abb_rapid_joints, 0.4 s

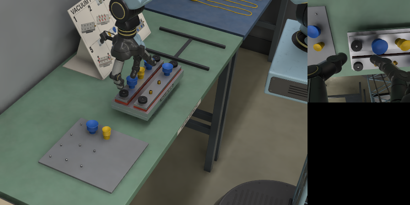R joints -51 46 -41 112 45 40 84, 632 194 154, -1 -3 -100, -21 -98 3, 50, tips 0 -37 175, 30 124 157, 0 35 178, -30 119 162. Torso joints 663. Base. Camera 104 1472 1144, 25 -75 -62, -93 -35 5
MoveAbsJ [-51.3,46.5,-41.3,112.2,45.0,39.8,84.2], vmax, fine, tool0;
g_MoveTo 49.6;
Set_thumb [0.0,-37.5,175.4];
Set_index [30.3,124.5,156.6];
Set_middle [0.0,35.4,177.9];
Set_ring [-30.3,118.6,162.3];
Set_torso [663.1];
Set_base [0.0,0.0,0.0];

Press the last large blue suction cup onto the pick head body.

MoveAbsJ [-51.6,49.9,-35.7,99.8,38.4,43.3,75.2], vmax, fine, tool0;
g_MoveTo 50.3;
Set_thumb [0.0,-37.4,175.5];
Set_index [30.3,123.9,157.4];
Set_middle [0.0,35.6,178.0];
Set_ring [-30.3,125.5,155.5];
